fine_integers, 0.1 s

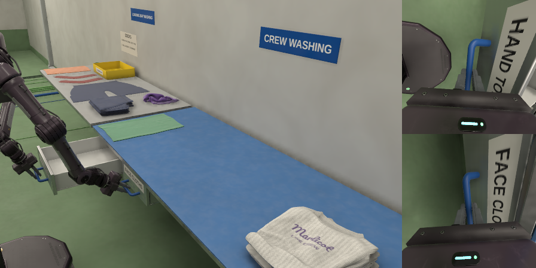R 526 -256 696, 81 -1 -59, 59 -1 81, 14. L 180 116 699, 47 1 -88, 88 -1 47, 14. Base. Camera -18 -1670 1629, 53 75 -39, 82 -57 2
52551,-25632,69609,16728,16441,8381,1387,17981,11584,69868,19610,19384,5012,1391,0,0,0

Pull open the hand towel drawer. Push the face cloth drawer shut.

52559,-25601,69607,16731,16435,8389,989,18395,11543,70030,19593,19372,5041,1004,3,1,1
